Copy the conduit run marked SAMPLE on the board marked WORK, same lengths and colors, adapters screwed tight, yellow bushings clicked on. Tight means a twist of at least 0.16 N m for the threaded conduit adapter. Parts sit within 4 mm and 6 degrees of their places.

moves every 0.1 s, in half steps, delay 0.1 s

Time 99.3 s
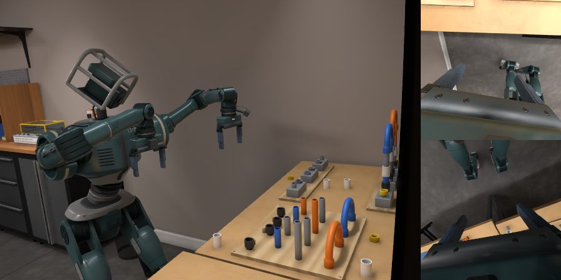C512 R439593557500600500568500573110e400550494 L516589620500600501431501427110e484543687

hold
R500494500 L500494500
R500480500e500482500 L500480500e500480500
R500464500e500462500 L500464500e500462500
R500454500e500452500 L500452500e500452500
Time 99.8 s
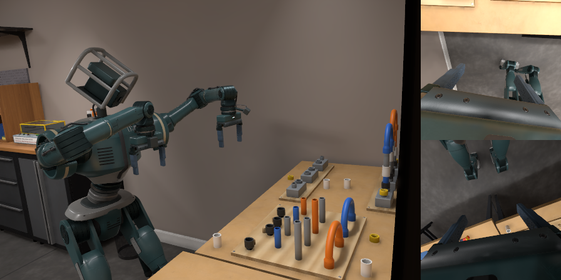C512 R439590557500600500568500573110e400549494 L516586620500600501431501427110e484542687

R500454500e500454500 L500454500e500456500
R500460500e500460500 L500462500e502460501
R500476500e500474500 L500478500e502474501
hold
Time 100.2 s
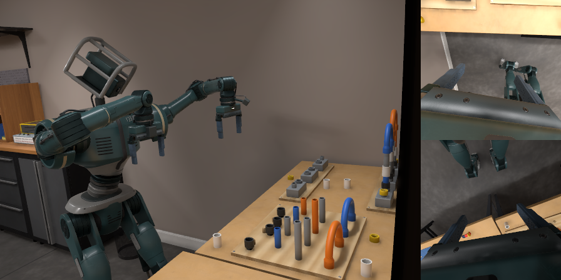C512 R439581557500600500568500573110e400539494 L516577620500600501431501427110e484532687

R500502500
hold
hold
hold
L497496497
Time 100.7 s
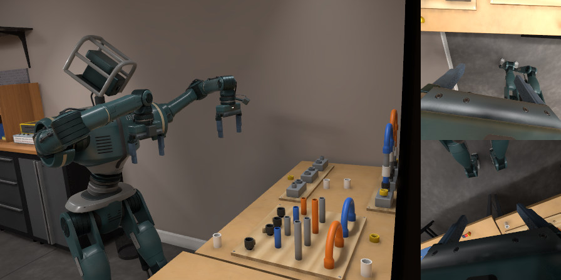C512 R439581557500600500568500573110e400538494 L516577620500600501431501427110e484531687

L491492495499502502500
L483486489499506502500
L473478485500508500500
L467470481498508499500
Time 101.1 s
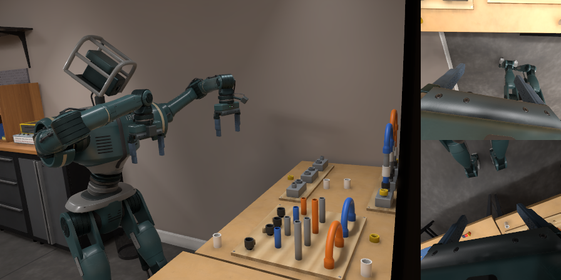C512 R439581557500600500568500573110e400538494 L514574619500600500430500429110e484530687

L462466477498508499500
L459462473500510500500
L456460470500512500500
L452458469500514500500
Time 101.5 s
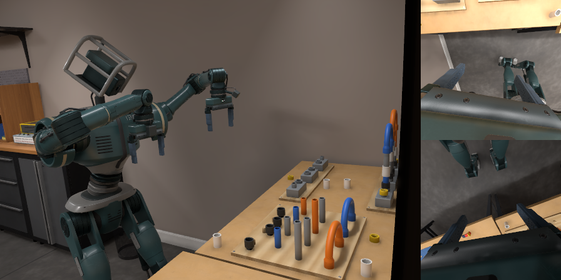C512 R439581557500600500568500573110e400538494 L506567614500600500425500434110e482524685

L451458470499514502500
L451456470499512502500
L453458471500512500500
L457462473500510500500
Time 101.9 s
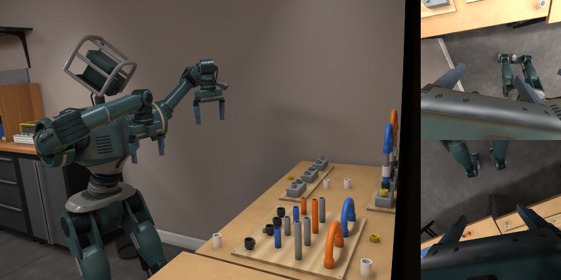C512 R439581557500600500568500573110e400538494 L496558607500600500419500441110e479515680

L460466476499510502500
L467468481499508502500
L472474483500508500500
L480482486500506500500
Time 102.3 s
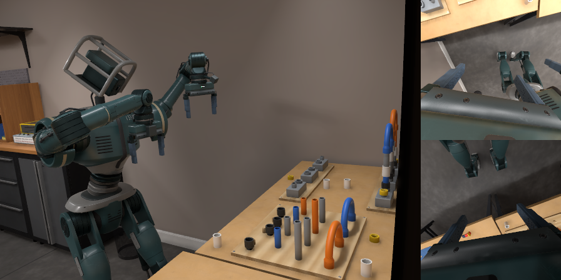C512 R439581557500600500568500573110e400538494 L488551603500600500415500447110e476508676

L488488491
L494494498
hold
hold
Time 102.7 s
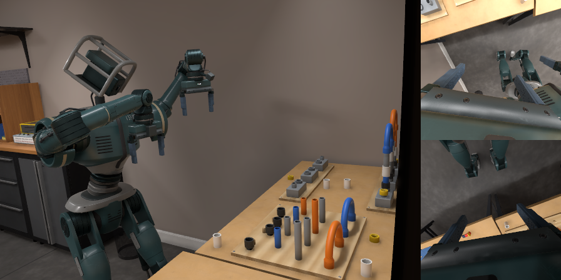C512 R439581557500600500568500573110e400538494 L485549601500600500414500449110e475506674

hold
B500501501
B502503503
B504505507
B506508512
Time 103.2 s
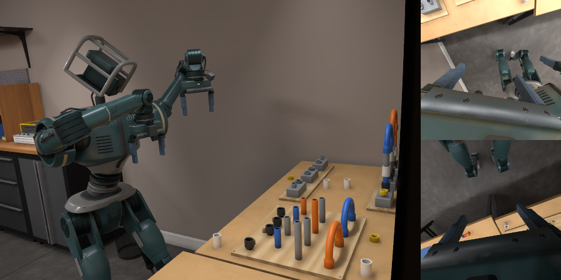C512 R440581558500600500568500574110e401538494 L486549602500600500414500448110e475506675

B508512516
B510515520
B512518523
B513520527
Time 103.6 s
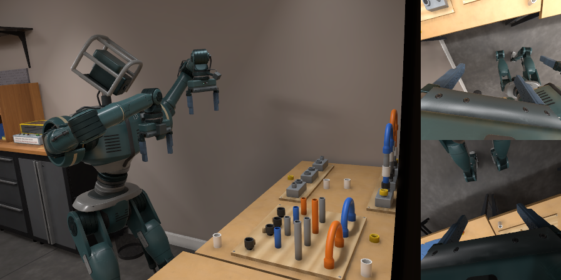C512 R449581562500600500564500577110e411538496 L492549608500600500417500444110e477506680

B515523531
B517526534
B518528537
B519530540
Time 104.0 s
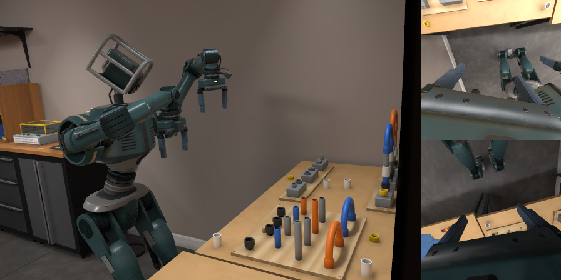C512 R464581571500600500556500583110e432538502 L503549621500600500423500437110e481506691

L500500500 B520532543
B522535545
B523537548
B524538550
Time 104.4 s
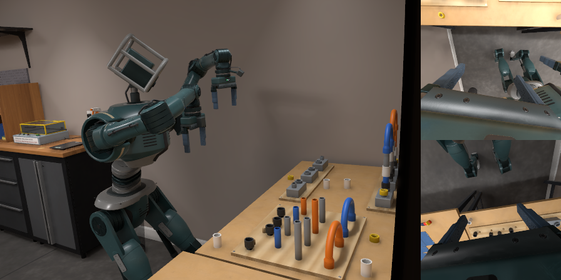C512 R483581586500600500545500589110e459538513 L515549641500600500431500427110e485506706

B524539551
B525540552
B526541554
B526541555
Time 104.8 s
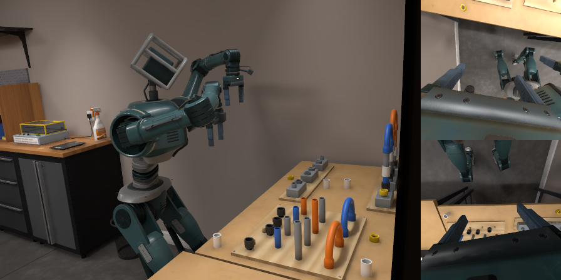C512 R503581607500600500531500595110e490538530 L527549666500600500443500418110e487506725

B526542555
B526543555
B526543556
B526542555
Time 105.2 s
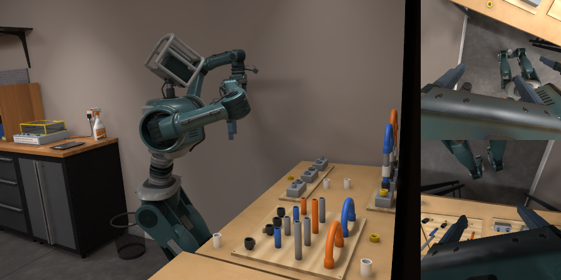C512 R521581632500600500516500599110e521538554 L535549694500600500457500409110e486506746

B526541554
B525540553
B525540553
B524539551
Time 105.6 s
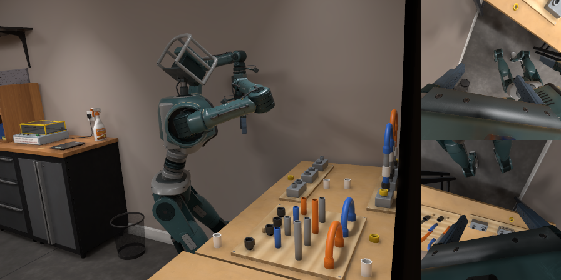C512 R535581659500600500500500600110e547538583 L538549723500600500472500404110e481506767

B523537549
B522535546
B522533544
B520532542
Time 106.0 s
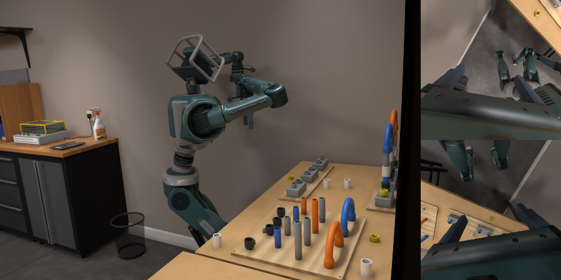C512 R542581685500600500485500599110e566538612 L537549748500600500486500401110e475506784

B519530539
B517527536
B516524532
B514522529
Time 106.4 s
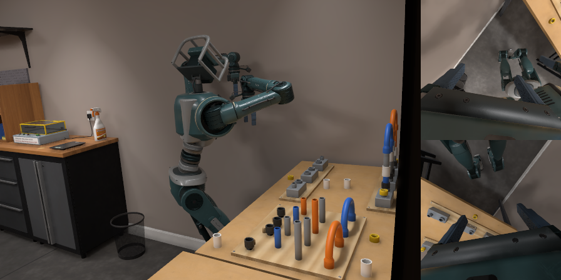C512 R546581706500600500474500597110e578538637 L534549769500600500498500400110e467506798

B513519526
B511516522
B509513518
B507511514
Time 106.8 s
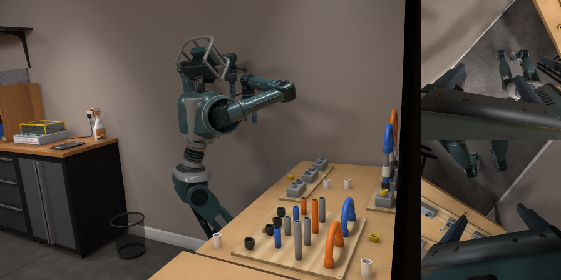C512 R547581720500600500468500595110e585538654 L531549781500600500505500400110e462506806

B505508510
B503504506
hold
hold
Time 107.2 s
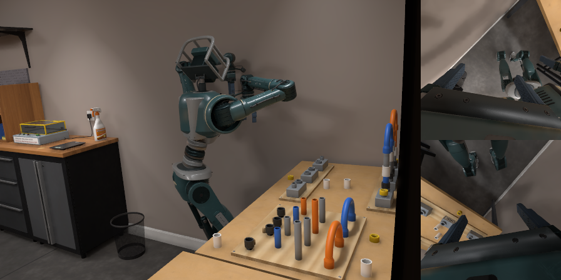C512 R548581725500600500465500594110e587538661 L529549786500600500507500400110e459506809

hold
hold
R515506478500512500460
R532512450500526500460
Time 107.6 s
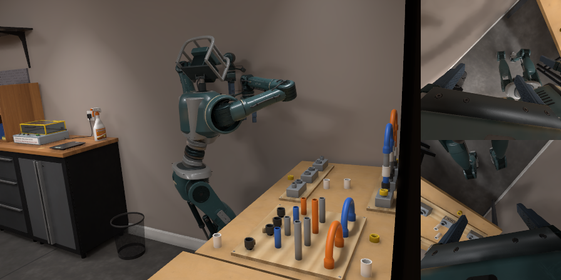C512 R548581724500600500466500594110e587538661 L529549786500600500507500400110e459506809

R547516424500532500460
R554520411500532500460
R555522403500532500460
R554522401498532499468
